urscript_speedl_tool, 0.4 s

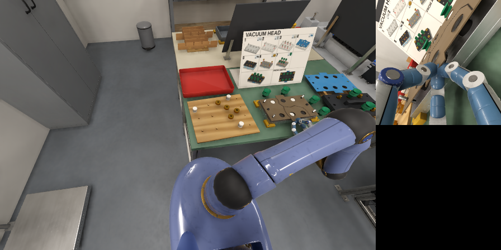R 554 598 405, -15 4 99, 1 100 -4, 0, tips 0 -10 145, 4 2 147, -5 2 147. Base. Head -9 57. Camera 634, 0 84 54, 100 0 0

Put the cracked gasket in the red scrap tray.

speedl(in_tool([0.000, -0.013, -0.001, 0.13, 0.00, 0.00]), a=5)
rq_move(149)
set_thumb([0.000, 0.000, 0.000])
set_index([0.000, 0.000, 0.000])
set_middle([0.000, 0.000, 0.000])
set_base([0.000, 0.000, 0.000])
set_head([0.00, 0.00])
